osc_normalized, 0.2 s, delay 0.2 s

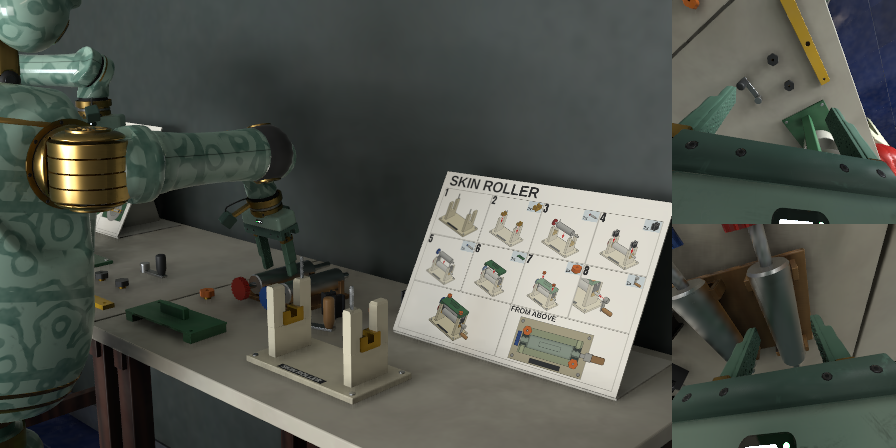R 615 2 59, 23 0 -97, 0 100 0, 62. L 400 298 233, 0 -1 -100, -71 70 -1, 110. Base. Camera -495 -1299 547, 68 70 -23, 71 -70 -1

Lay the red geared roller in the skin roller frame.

[-0.002, 0.002, -0.025, 0.000, 0.000, 0.000, -0.13, 0.000, 0.000, 0.000, 0.000, 0.000, 0.000, -1.00, 0.000, 0.000, 0.000]
